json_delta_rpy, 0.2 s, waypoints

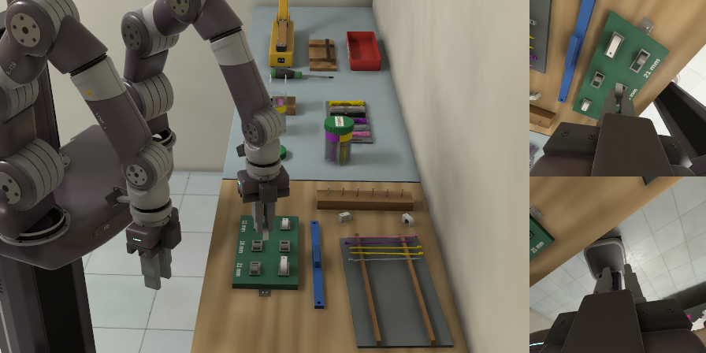R 306 -167 117, 0 0 -100, 0 -100 0, 24. L 382 110 82, 0 1 -100, -76 -65 0, 12. Base. Camera 929 -1055 920, -37 79 -49, 91 42 0

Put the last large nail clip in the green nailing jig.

{"right": {"position": {"x": -0.5, "y": 0.4, "z": 0.2}, "rotation": {"roll": -0.2, "pitch": 0.3, "yaw": 0.0}}, "left": {"position": {"x": 6.3, "y": -45.7, "z": -10.0}, "rotation": {"roll": -0.4, "pitch": -0.2, "yaw": -12.8}, "grip": 0.00}, "base": {"forward": 0.5, "left": -0.4, "turn_left": 0.0}}
